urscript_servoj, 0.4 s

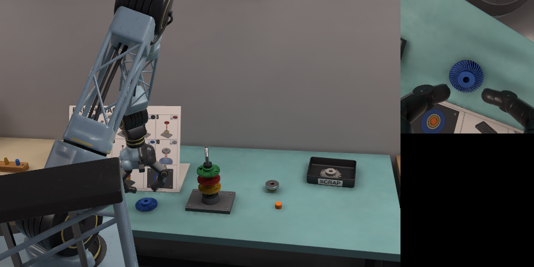R joints 48 41 35 123 -48 31 -68, 568 -173 66, 0 0 -100, -2 100 0, 46, tips 0 -38 163, 30 125 157, 0 31 160, -30 125 157. Torso joints 553. Camera -808 -192 975, 88 -12 -47, -18 -98 -8
servoj([0.8335, 0.7185, 0.6093, 2.1412, -0.8391, 0.5340, -1.1785])
rq_move(178)
set_thumb([0.000, -0.038, 0.163])
set_index([0.030, 0.125, 0.157])
set_middle([0.000, 0.031, 0.160])
set_ring([-0.030, 0.125, 0.157])
set_torso([0.553])

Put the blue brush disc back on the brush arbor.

servoj([0.8080, 0.7423, 0.5779, 2.1380, -0.8655, 0.5080, -1.1555])
rq_move(194)
set_thumb([0.000, -0.034, 0.158])
set_index([0.030, 0.122, 0.159])
set_middle([0.000, 0.028, 0.159])
set_ring([-0.030, 0.123, 0.158])
